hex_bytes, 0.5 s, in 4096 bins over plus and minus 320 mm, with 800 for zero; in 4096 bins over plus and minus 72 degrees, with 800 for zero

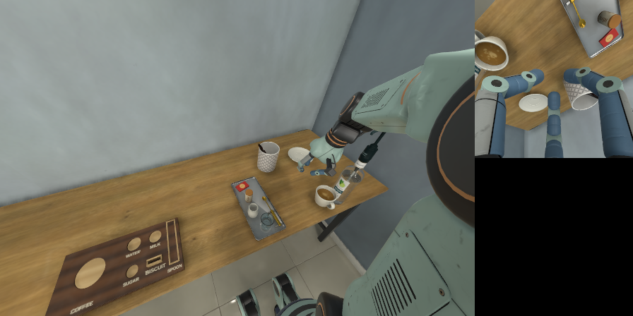R 257 419 397, -15 97 20, -71 -25 66, 30, tips 0 -23 146, 20 11 146, -20 12 147. Base. Head -22 43. Camera 664, 0 68 73, 100 0 0

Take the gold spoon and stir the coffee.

A127A2B0389E8BD37ACA3800800800800800800800800800800800800800800
